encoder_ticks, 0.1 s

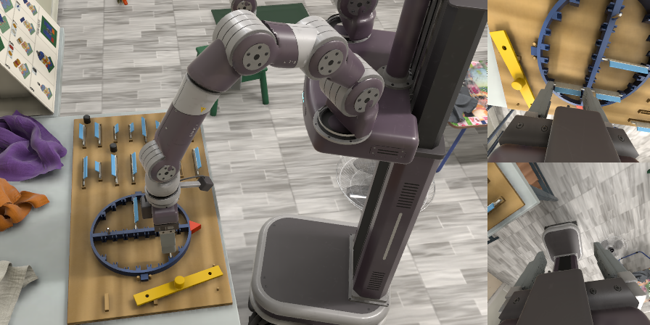R joints -16 21 21 126 0 13 16, 331 -112 88, 0 0 -100, 0 -100 0, 94. L joints 36 42 17 91 -1 31 -16, 402 436 55, -2 0 -100, 31 -95 -1, 58. Torso joints 702. Base. Camera 182 1196 1072, 6 -70 -71, -99 -14 5
1869,2285,2288,3477,2047,2191,2228,94,2452,2522,2244,3085,2033,2401,1863,58,702,0,0,2048

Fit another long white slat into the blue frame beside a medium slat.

1870,2285,2288,3477,2047,2191,2226,94,2432,2494,2245,3104,2044,2404,1874,58,702,0,0,2048
